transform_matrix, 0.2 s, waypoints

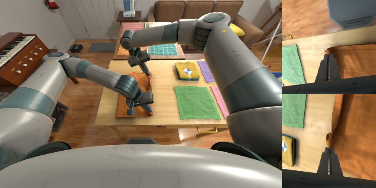R 602 -48 851, 0 -43 -90, 0 90 -43, 4. L 347 -52 811, 0 -42 -91, 0 91 -42, 4. Base. Head 0 57. Camera 126 1 1338, 54 0 -84, 0 -100 0
right matrix: -1.000 0.000 -0.004 0.602 0.002 0.902 -0.431 -0.048 0.003 -0.431 -0.902 0.851; gripper: 0.004
left matrix: -1.000 0.002 -0.001 0.347 0.003 0.906 -0.423 -0.052 0.000 -0.423 -0.906 0.811; gripper: 0.004
base: 0.000 0.000 0.000
head: 0.001 1.001

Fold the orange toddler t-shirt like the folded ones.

right matrix: -1.000 0.000 0.005 0.602 -0.002 0.865 -0.501 -0.002 -0.004 -0.501 -0.865 0.839; gripper: 0.006
left matrix: -1.000 0.001 -0.003 0.347 0.003 0.839 -0.544 -0.038 0.002 -0.544 -0.839 0.808; gripper: 0.000
head: 0.001 0.998
